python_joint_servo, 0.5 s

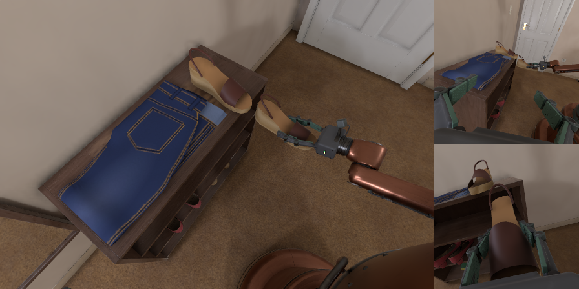R joints -29 25 2 109 -3 6 -152, 442 -484 542, 95 1 -30, 1 -100 0, 73. L joints 6 49 7 123 113 -62 115, 522 203 733, 25 -93 -27, -97 -22 -11, 138. Torso joints 193. Camera 402 16 1232, 27 -37 -89, -81 -59 0
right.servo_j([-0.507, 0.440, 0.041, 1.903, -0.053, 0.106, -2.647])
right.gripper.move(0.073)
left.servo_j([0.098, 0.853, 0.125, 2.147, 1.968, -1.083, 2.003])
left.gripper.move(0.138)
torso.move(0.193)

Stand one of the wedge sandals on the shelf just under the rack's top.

right.servo_j([-0.262, 0.392, 0.005, 1.633, -0.135, 0.131, -2.617])
right.gripper.move(0.064)
left.servo_j([0.097, 0.853, 0.125, 2.146, 1.969, -1.083, 2.001])
